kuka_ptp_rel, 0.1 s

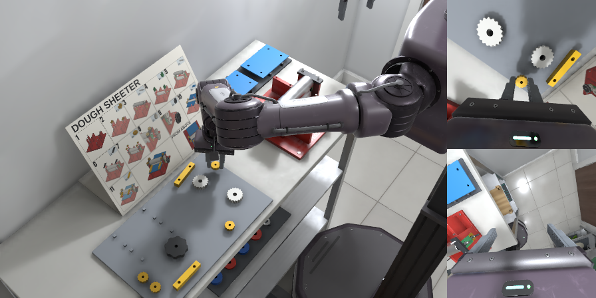R joints 128 65 -136 105 -76 12 -36, 446 -376 217, 0 0 -100, -33 -94 1, 110. L joints 90 49 -122 91 -57 -1 75, 477 297 41, 0 0 -100, 83 56 0, 25. Torso joints 840. Base. Camera -117 969 1206, 41 -48 -77, -77 -64 0

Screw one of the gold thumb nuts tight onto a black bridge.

L: PTP_REL {A1 1.79, A2 -0.22, A3 0.65, A4 1.95, A5 -1.93, A6 0.30, A7 3.10}
L: GRIP(0.0)
